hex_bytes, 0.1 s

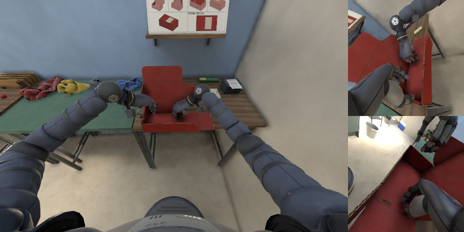R 34 540 454, 0 100 1, -100 0 2, 0, tips 13 40 122, 20 51 123, 5 52 124, -12 49 121, -27 51 109. L -129 428 390, -4 99 11, -79 4 -61, 44, tips 15 -17 124, 21 -76 125, 4 -76 125, -13 -77 121, -28 -79 109. Base. Head 1 49. Camera 1426, 0 75 66, 100 0 0

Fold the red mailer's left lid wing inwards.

800800800800800800FFF8008008008008008008008008008008008008008008007E076B8798037EB88089D800800800800800800800800800800800800800800800800800800800800
